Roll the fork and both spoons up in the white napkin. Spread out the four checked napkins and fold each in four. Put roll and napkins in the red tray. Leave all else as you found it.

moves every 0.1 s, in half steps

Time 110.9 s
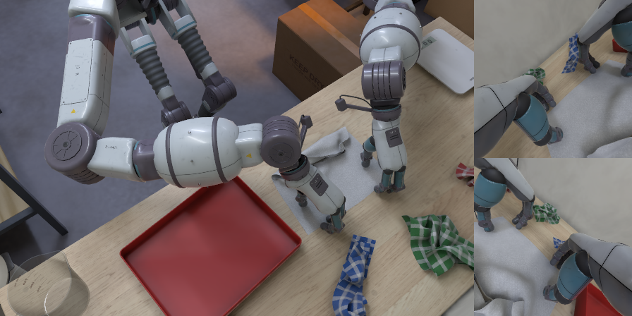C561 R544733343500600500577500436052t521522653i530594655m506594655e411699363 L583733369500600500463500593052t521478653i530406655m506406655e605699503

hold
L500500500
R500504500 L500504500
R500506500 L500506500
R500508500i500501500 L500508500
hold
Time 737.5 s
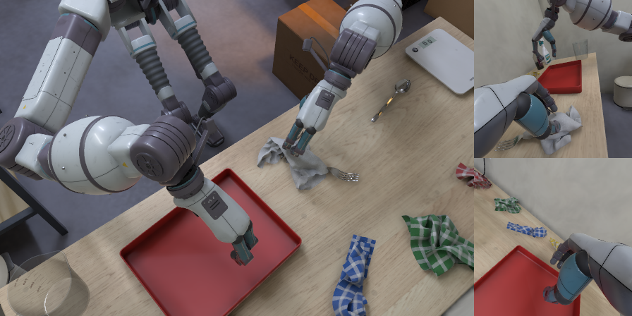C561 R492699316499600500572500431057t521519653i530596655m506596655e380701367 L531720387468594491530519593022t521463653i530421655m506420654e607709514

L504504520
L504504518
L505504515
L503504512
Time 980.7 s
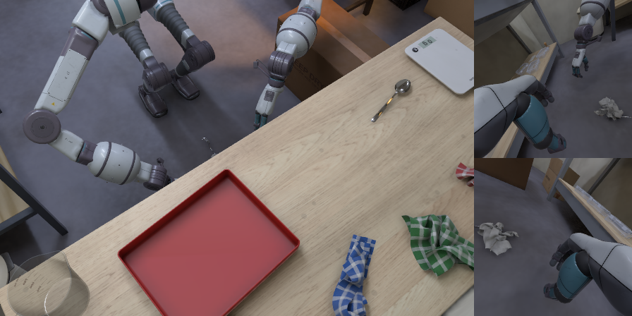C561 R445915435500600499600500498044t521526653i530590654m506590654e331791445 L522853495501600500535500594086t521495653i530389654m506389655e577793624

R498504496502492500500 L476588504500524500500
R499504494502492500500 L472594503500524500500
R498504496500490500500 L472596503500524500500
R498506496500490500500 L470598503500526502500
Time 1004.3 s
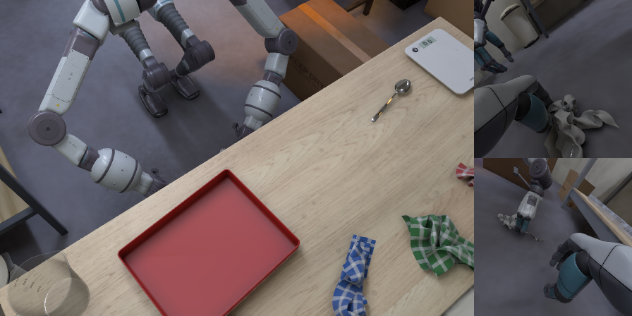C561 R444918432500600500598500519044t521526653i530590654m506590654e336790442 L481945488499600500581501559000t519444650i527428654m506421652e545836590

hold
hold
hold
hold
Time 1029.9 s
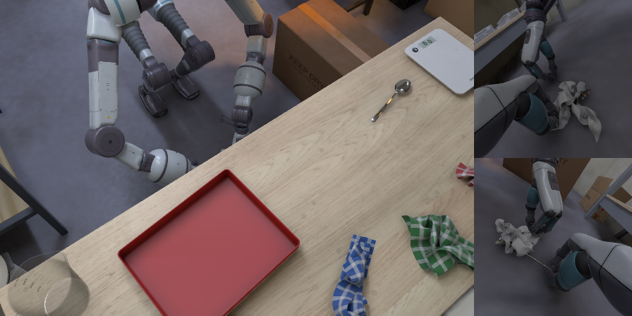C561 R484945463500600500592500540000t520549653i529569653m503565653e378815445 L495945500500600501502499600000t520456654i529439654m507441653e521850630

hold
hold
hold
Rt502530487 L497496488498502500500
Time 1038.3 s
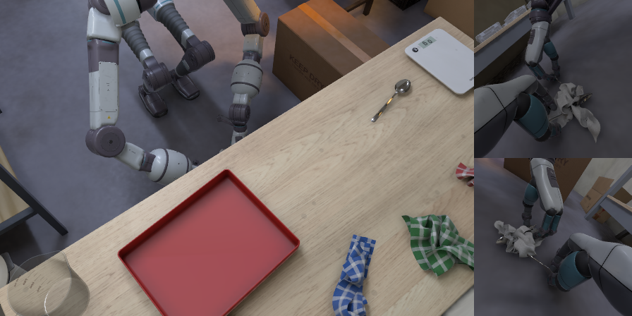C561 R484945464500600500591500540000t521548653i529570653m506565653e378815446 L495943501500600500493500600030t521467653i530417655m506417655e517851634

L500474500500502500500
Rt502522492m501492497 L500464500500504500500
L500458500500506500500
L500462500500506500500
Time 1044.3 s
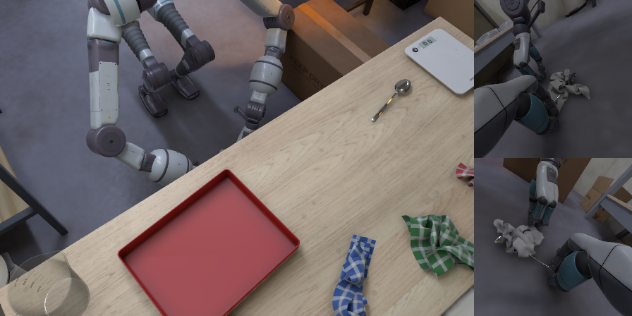C561 R484946464500600500592500540000t522549652i529569652m507566653e378816446 L502945510500600500535500594005t521455653i530430654m506429655e544835628

hold
hold
hold
L500502498
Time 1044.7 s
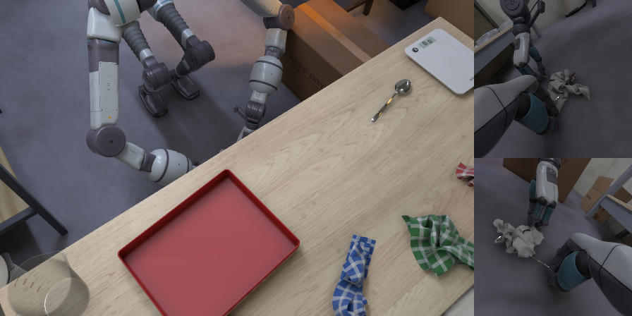C561 R484946464500600500592500540000t522549652i529569652m507566653e378816446 L502945510500600500535500594005t521455653i530430654m506429655e544835628

L499502494
L497502490
L497504490
L497504490i500496501
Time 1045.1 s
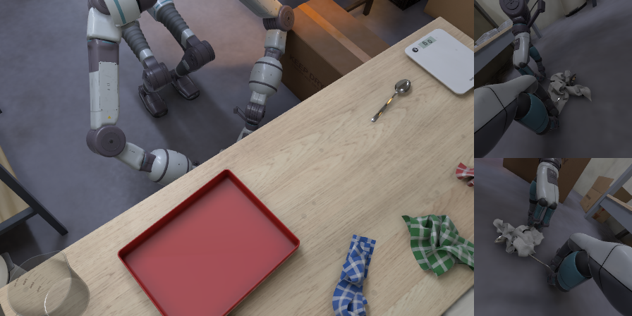C561 R485946463500600500592500540000t522549652i529569652m507566654e378816446 L501945508500600500535500594003t521455653i530434653m506430655e544836627

L497502490i500494502
Li500493502
Li500491503
Li500490503
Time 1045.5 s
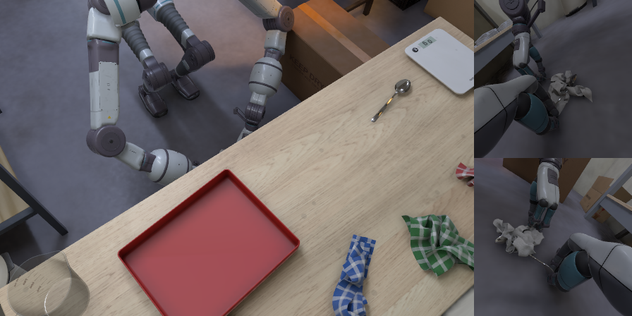C561 R485946463500600500592500540000t522550652i529569652m507566654e378816446 L501945508500600500535500594003t521455654i530435653m506430655e543836626

Li500489504
Li500488504
Li500487503
Li501487503
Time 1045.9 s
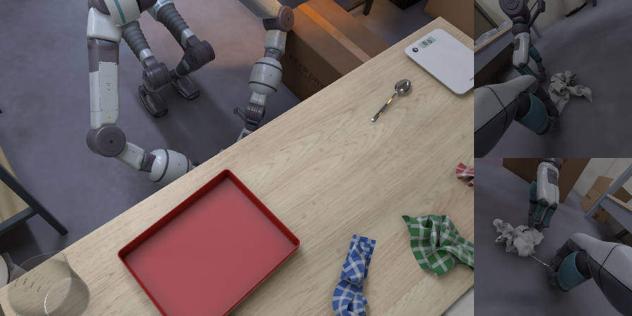C561 R485946463500600500592500540000t522550652i529570652m507566654e378816446 L501945508500600500535500594004t521455653i529433654m506429655e543836627

Li501487503
L499502494i501486503m499500499
L497502490500502500500
L497502486i500487503
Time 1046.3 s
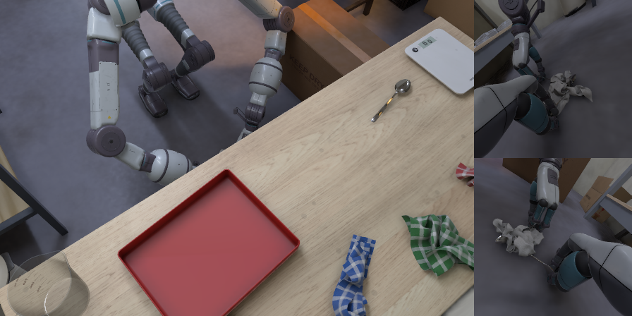C561 R485946463500600500592500540000t522550652i529570652m507566654e378816446 L501945507501600500536500593004t521455654i530431654m505430654e544836626

L500502484500504500500m500499500
L500500484500504502500i500486504
L500500482498504502500i500485504m501498501e512494477
L498500482498504502500t500499499i500484504
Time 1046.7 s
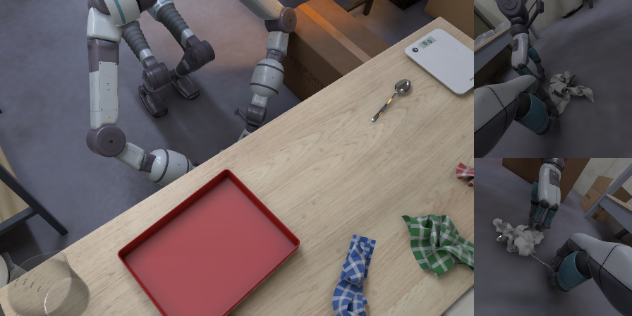C561 R485946463500600500592500540000t522550652i529570652m507566654e378816446 L502945506500600501539499592004t521456654i530434653m506430653e546835623

L498500484i500482504m501498502
L497500486t500498499i500481504
Lt500499500i501479505
Lt500500501i501478505
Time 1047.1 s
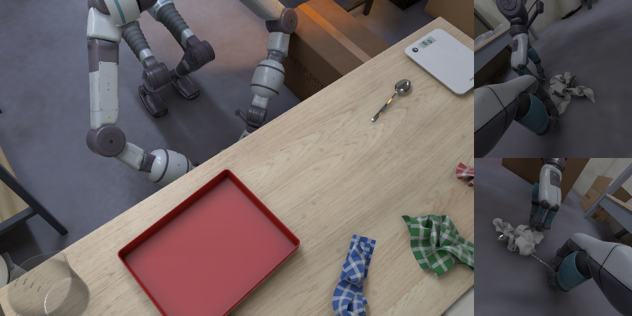C561 R484946462500600499592500540000t522550652i529570653m507566654e378816446 L502945505500600500540500592003t522454653i530434653m506427655e547834621

L497500490i501477505m500501500
Li500476505
Li500476505m500502499
Li500475505m500503499
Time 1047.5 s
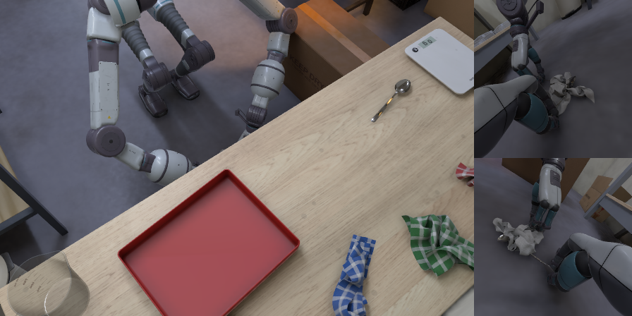C561 R484946462500600499592500540000t522550652i529570653m507566654e378816446 L502945505500600500540500592004t521454654i530433653m506427655e547834621

Li501474506m500504499
L495500485498500500500
L496500484498502500500i501473506m500505499
L496500480498504502500i501472505m501505498
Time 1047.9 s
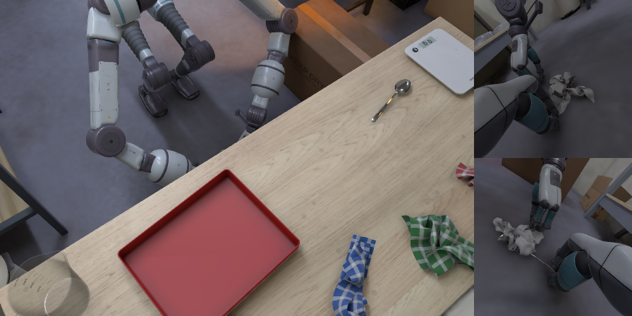C561 R484946462500600499592500540000t522550652i529570653m507566654e378816446 L502945505500600500541499591003t521455654i530434654m505428655e547834621

L496498478498504502500m501505498
L496498474498504502500t500500499i500470505
L496498474498504500500i500468505
L496496474i500467505m500504498
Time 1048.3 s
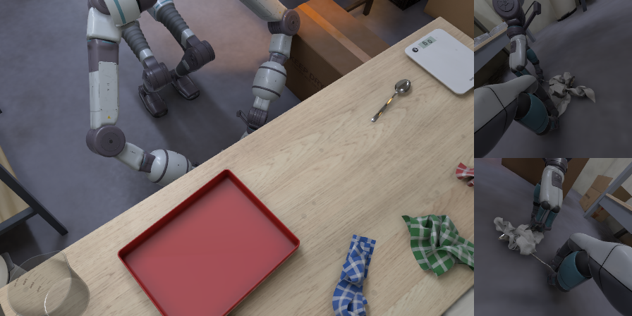C561 R484946462500600499592500539000t522549652i529570653m507565653e378816446 L502945503501600501545499589002t522455653i529436652m506429655e549833617

L494496475498502502500i501465506
Li501463506
Li501461507
Li501460507
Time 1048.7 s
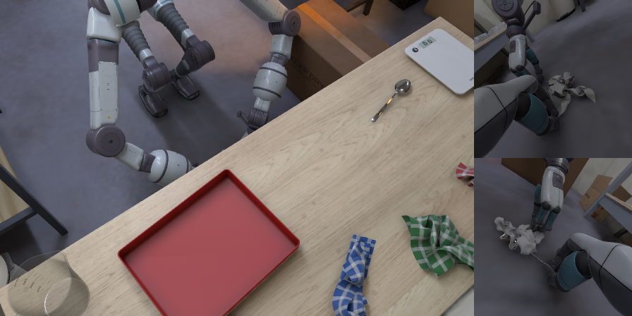C561 R484946461500600499592500539000t522549652i529570653m507565653e378816446 L502945502500600501546499589002t522455653i529435653m506429654e550833616

Li501459506
Li502458506m501504499
Li502458505
Li502457504
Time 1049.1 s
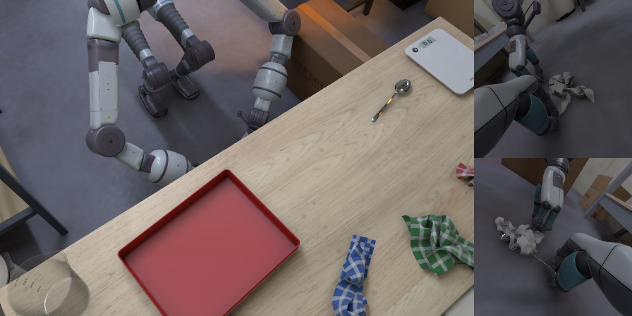C561 R484946461500600499592500539000t521549652i529570653m507565653e378816446 L502945502501600501546499589003t522455653i530434654m506428655e550833616

L492496479i502457504
L490496477496500502500m500505498
L490496475
L490494473496500502500m500505498
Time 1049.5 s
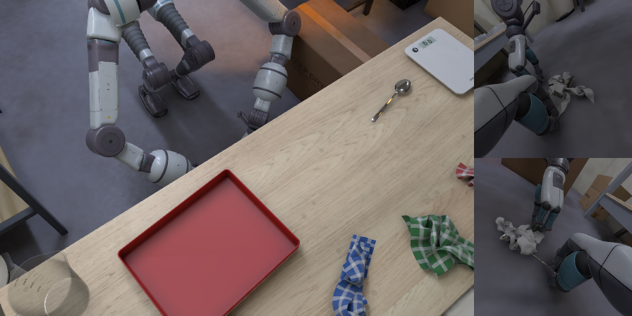C561 R484946461500600499592501539000t521549652i529570653m507565653e378816446 L502945502501600501547499588003t522455653i530434653m506429655e550833615

L491494471496502502500
L489494467494502503500i501456505
L489492465494502503500
L489492465494502503500
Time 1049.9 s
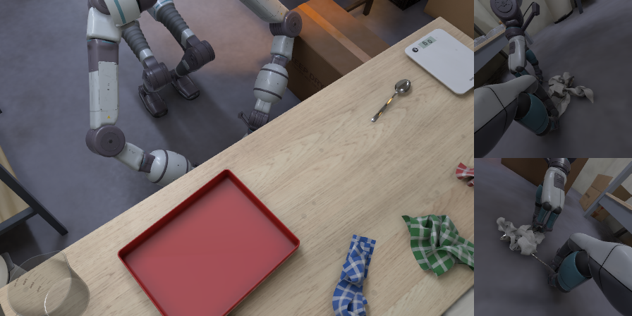C561 R484946461500600499592501539000t520548653i529570653m507564653e378816446 L502945501501600501549499587002t522455653i529436652m506430654e551832613

L487492465496502502500
L487492467496502502500t499499500
L487492467494502503500
L489492469494500503500i502454506
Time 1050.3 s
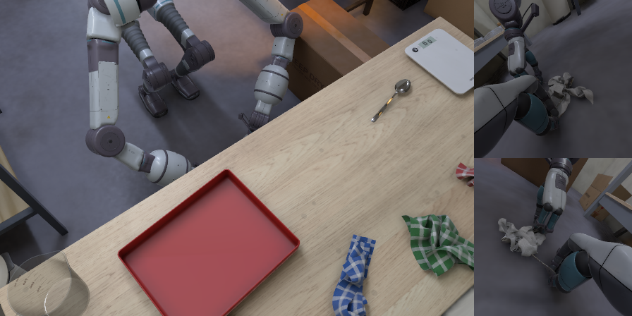C561 R484946461500600499592501539000t518546653i529570653m507563653e378816446 L502945499500600500551499586002t521455653i529435652m506430654e552831611

Lm501503499
hold
hold
Li501454506
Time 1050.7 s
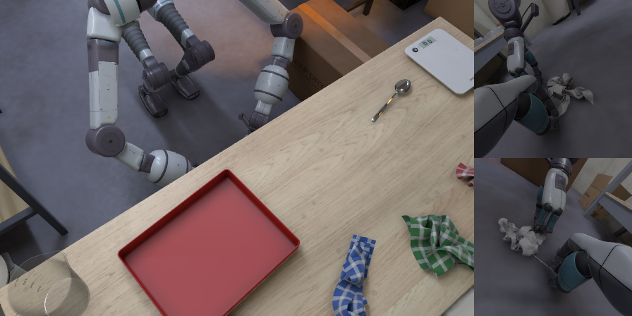C561 R484946460500600499592501539000t518546653i529571653m507563652e378815446 L502945499500600500551500586002t521455653i530436652m506429655e552831610

hold
L490492473
L489492469496500502500
L489490467494502501500
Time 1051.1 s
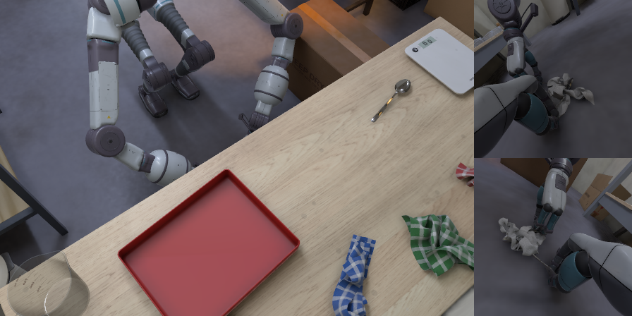C561 R484946460500600499592501539000t518546653i529571653m507563652e378815446 L502945499501600501552499585001t521455653i530437652m506429654e552831610

L487490465494502503500i500454506m500504499
L487490463494502503500
L488490461
L488488461494502503500
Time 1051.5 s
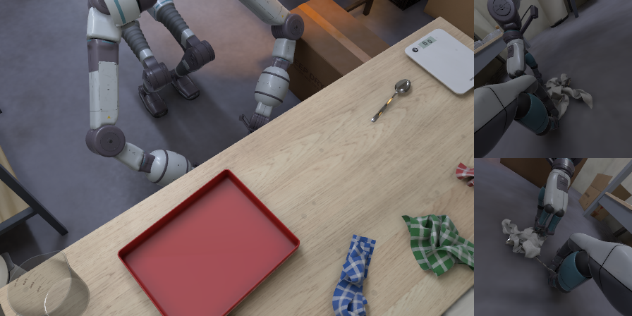C561 R484946461499600499592501539000t518548652i529567652m507563653e378815446 L500944495500600498554502584009t521455653i530428656m505423657e552831607

L489492469
Ri500490496m500494497 L499502492i500473500m501513494
Rt506523489 L500500496500498500500i499494499m500506497
Li500507500m500499500
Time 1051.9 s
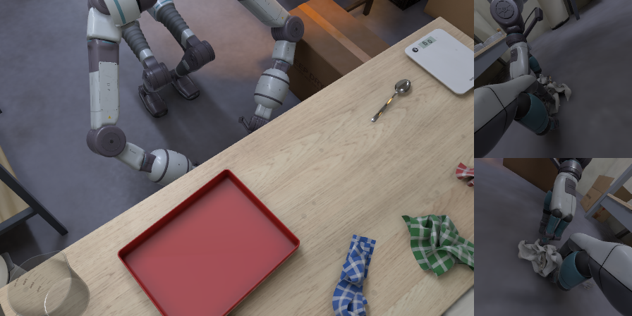C561 R484946463500600499592500540000t519556650i530565651m507564653e379816446 L500943492499600498555502584020t521455653i530395658m506434653e552831604

Rt506524489 Li500511500m500496502
Li500524498
Li500526497
Ri499489495m500492496 Li500521496
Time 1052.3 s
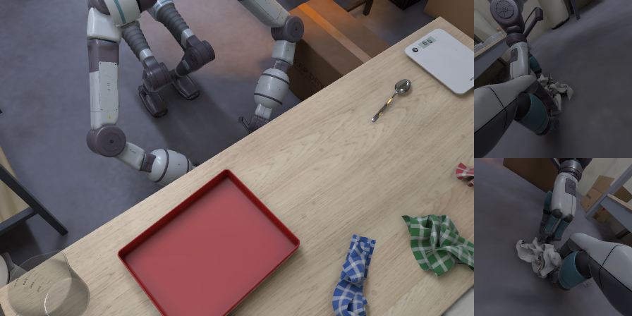C561 R484946463500600499592500540000t519556650i530565651m507564653e379816446 L500943492499600498554502584008t521455653i530422656m506430654e552831605

Li500511498
hold
hold
hold
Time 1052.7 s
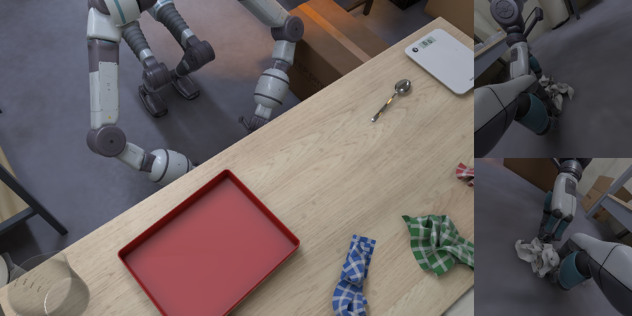C561 R484946463500600499591500540000t518557650i530565651m506564653e379816446 L500943492499600498554502584004t521454653i530429655m506430654e552831605

hold
hold
hold
hold
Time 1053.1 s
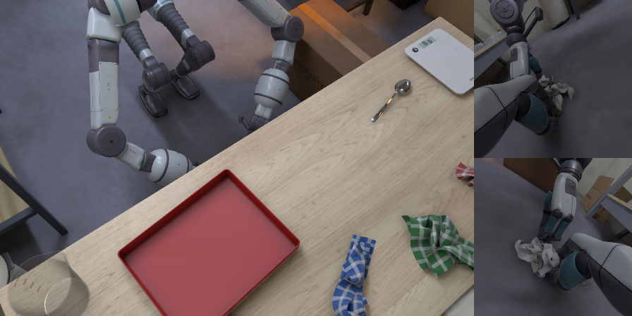C561 R484946463500600499591500540000t518557650i530565651m506564653e379816446 L500943492499600498554502584004t521454653i530429655m506430654e552831605

hold
hold
hold
hold
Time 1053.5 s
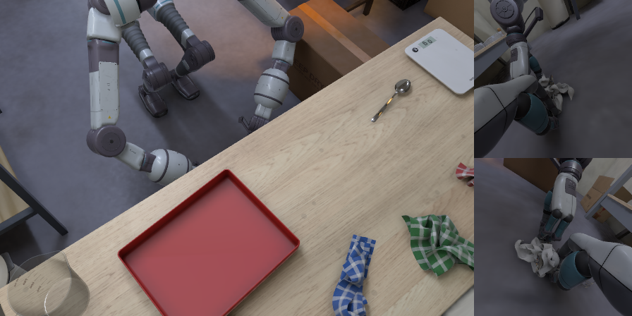C561 R484946463500600499591500540000t518557650i530565651m506564653e379816446 L500943492499600498554502584004t521454653i530429655m506430654e552831605

hold
hold
hold
hold
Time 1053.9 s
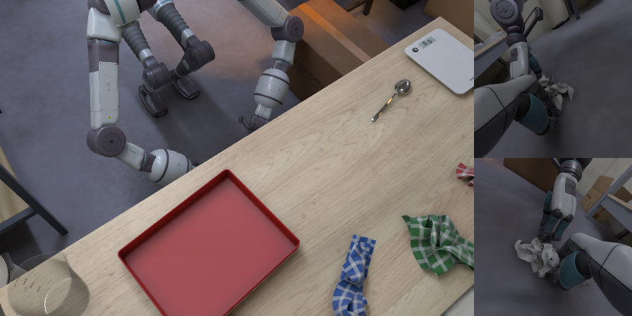C561 R484946463500600499591500540000t518557650i530565651m506564653e379816446 L500943492499600498554502584004t521454653i530429655m506430654e552831605

hold
hold
hold
hold
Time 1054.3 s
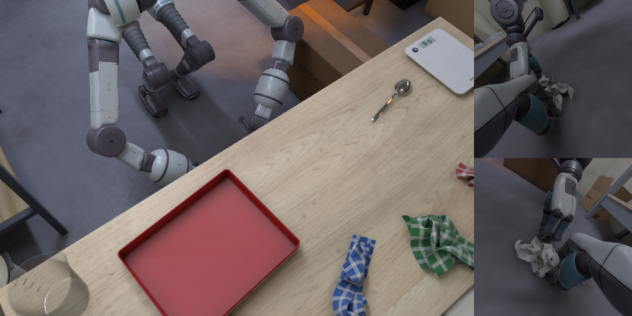C561 R484946463500600499591500540000t518557650i530565651m506564653e379816446 L500943492499600498554502584004t521454653i530429655m506430654e552831605

hold
hold
hold
hold
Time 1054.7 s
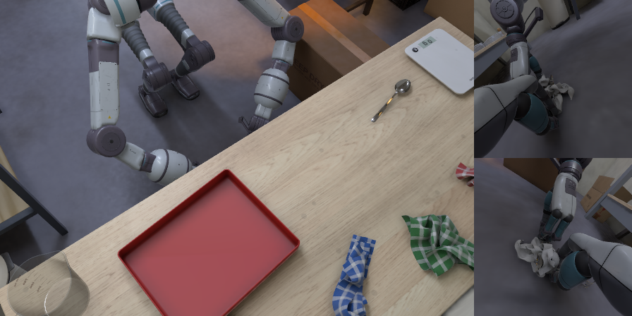C561 R484946463500600499591500540000t518557650i530565651m506564653e379816446 L500943492499600498554502584004t521454653i530429655m506430654e552831605

hold
hold
hold
hold
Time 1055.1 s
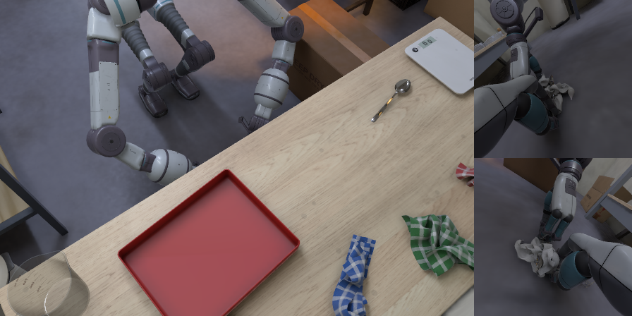C561 R484946463500600499591500540000t518557650i530565651m506564653e379816446 L500943492499600498554502584004t521454653i530429655m506430654e552831605

hold
hold
hold
hold
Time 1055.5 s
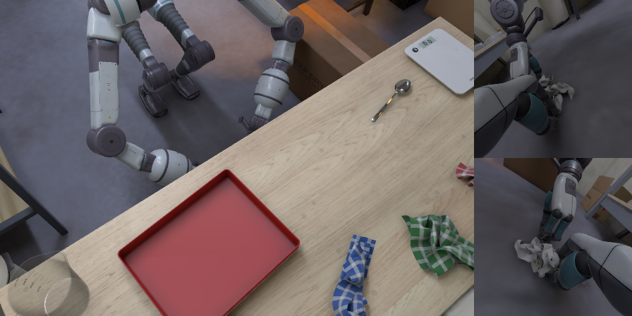C561 R484946463500600499591500540000t518557650i530565651m506564653e379816446 L500943492499600498554502584004t521454653i530429655m506430654e552831605

hold
hold
hold
hold
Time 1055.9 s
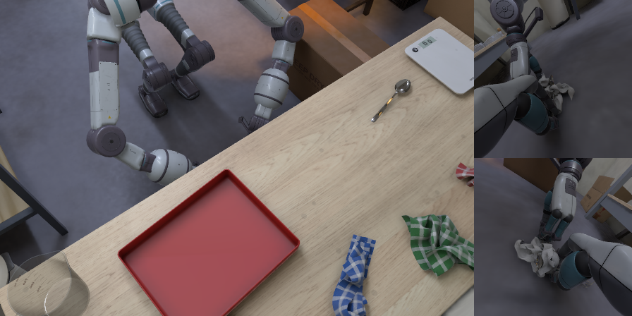C561 R484946463500600499591500540000t518557650i530565651m506564653e379816446 L500943492499600498554502584004t521454653i530429655m506430654e552831605

hold
hold
hold
hold
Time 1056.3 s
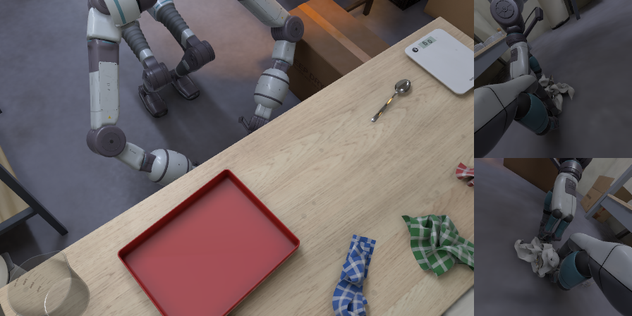C561 R484946463500600499591500540000t518557650i530565651m506564653e379816446 L500943492499600498554502584004t521454653i530429655m506430654e552831605

hold
hold
hold
hold
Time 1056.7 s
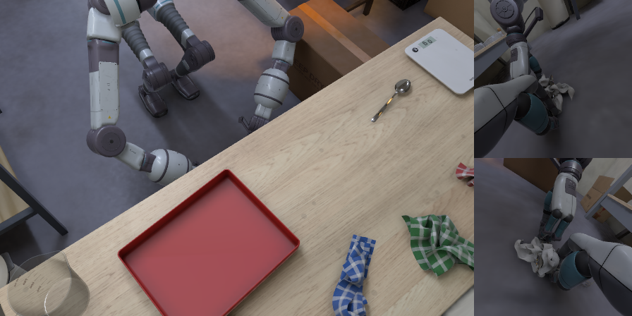C561 R484946463500600499591500540000t518557650i530565651m506564653e379816446 L500943492499600498554502584004t521454653i530429655m506430654e552831605

hold
hold
hold
hold
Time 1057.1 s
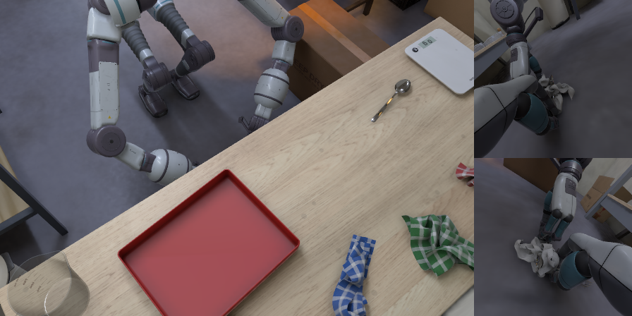C561 R484946463500600499591500540000t518557650i530565651m506564653e379816446 L500943492499600498554502584004t521454653i530429655m506430654e552831605

hold
hold
hold
hold
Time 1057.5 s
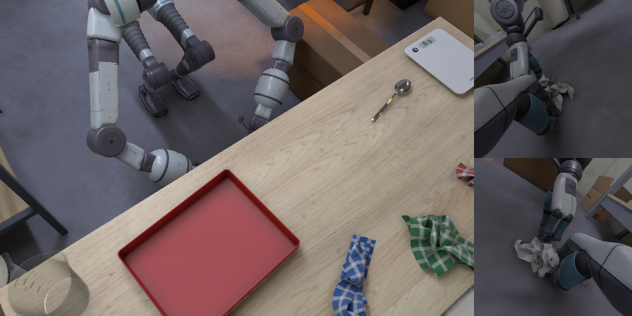C561 R484946463500600499591500540000t518557650i530565651m506564653e379816446 L500943492499600498554502584004t521454653i530429655m506430654e552831605

hold
hold
hold
hold
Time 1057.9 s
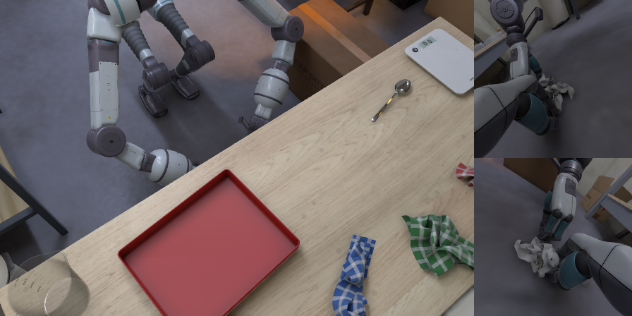C561 R484946463500600499591500540000t518557650i530565651m506564653e379816446 L500943492499600498554502584004t521454653i530429655m506430654e552831605

hold
hold
L500492502t500502500i500498500m500498500
L502480502t500506500i500495500m500494500
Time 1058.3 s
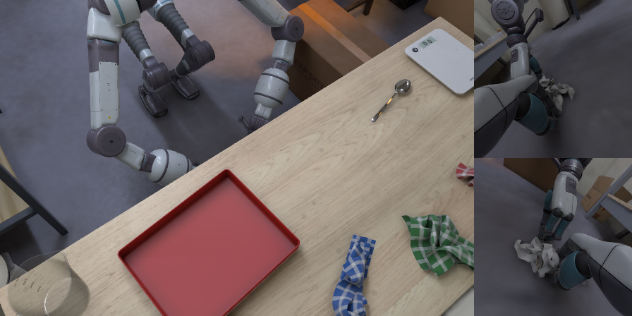C561 R484946463500600500591500540000t518557650i530565651m506564653e378816446 L500943493499600498554502584005t521455653i530429655m506429655e552831605

L504472502t500509500i500492500m500491500
L504470502t500510500i500490500m500490500
L502474500t500510500i500490500m500491500
L502482500m500494500
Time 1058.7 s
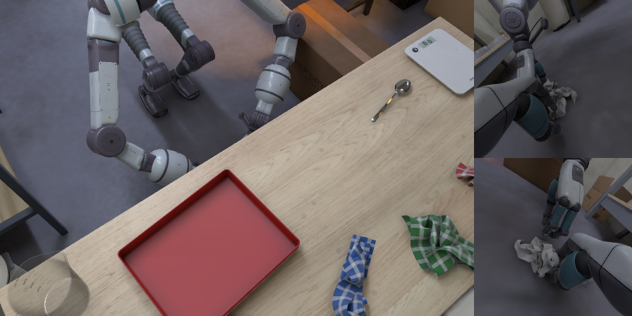C561 R484946463500600499591500540000t518557650i530565651m506564653e378816446 L500937493499600498554502584027t521466653i530418655m506418654e554829608

L500490500500496500500
L500498500500492500500
L500500500500488500500
L500498498500482500500
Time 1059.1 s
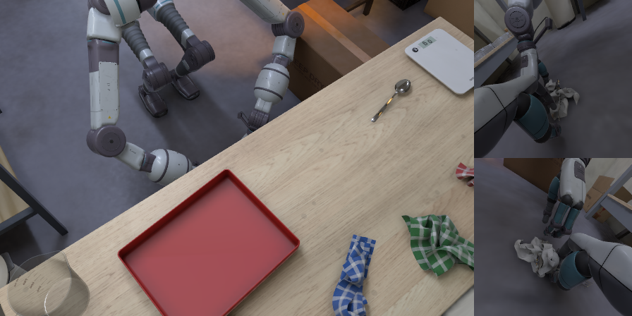C561 R484946463500600500591500540000t518557650i530565651m506564653e378816446 L501935493499600498550502587034t521469653i530415655m506415654e553830610

L496500498500478500500
L496502498500474500500
L498502498502468500500
L498500496500464500500e444540537
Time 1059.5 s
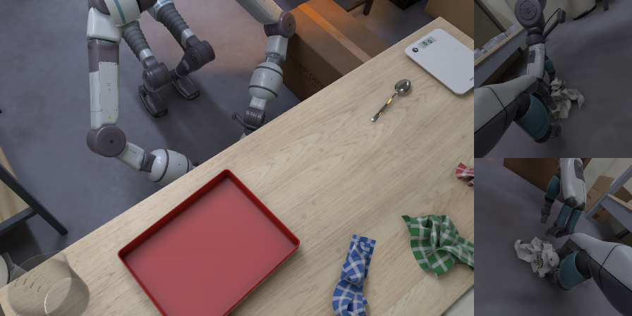C561 R484946463500600500591500540000t518557650i530565651m506564653e378816446 L500935493499600499533502595034t521469653i530415655m506415654e545837617

L498500496500464498500
L498500496500462498500
L496500496500460498500
L498502496500460498500
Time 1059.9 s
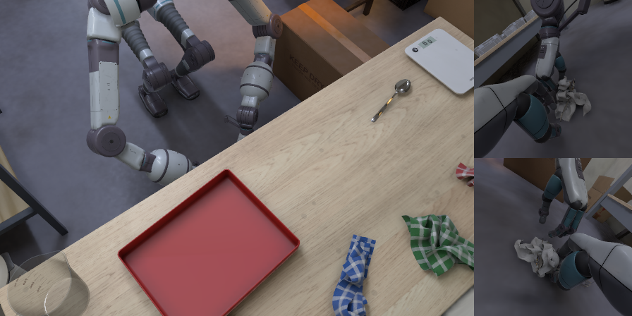C561 R484946463500600499591500540000t518557650i530565651m506564653e379816446 L500935492499600499505501600034t521469653i530415655m506415654e531846624

L498502498500460498500
L496500496500462498500
L496500496500464498500
L496502496500466496500
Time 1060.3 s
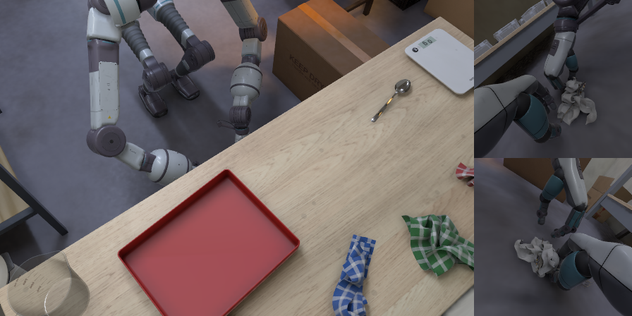C561 R484946463500600500591500540000t518557650i530565651m506564653e378816446 L500934491499600499475501597034t521469653i530415655m506415654e515853628

L496502498502468496500e430528501
L496502496502470498500
L498502496500474498500
L496502498500480498500
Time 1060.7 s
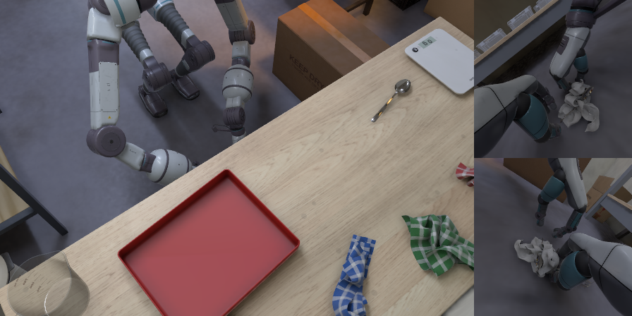C561 R484946463500600499591500540000t518557650i530565651m506564653e378816446 L499935490499600500456500590034t521469653i530415655m506415654e502858628

hold
hold
hold
hold
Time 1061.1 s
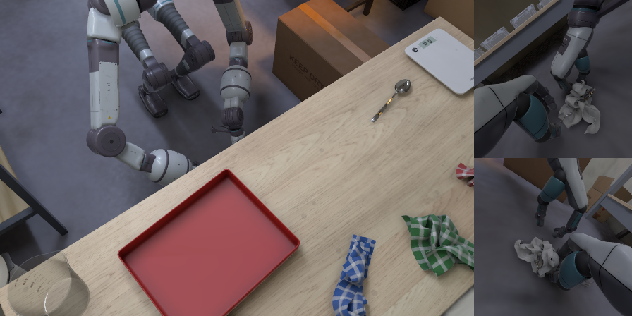C561 R484946463500600499591500540000t518557650i530565651m506564653e378816446 L499934490500600500454500589034t521469653i530415655m506415654e498859627

hold
hold
hold
hold
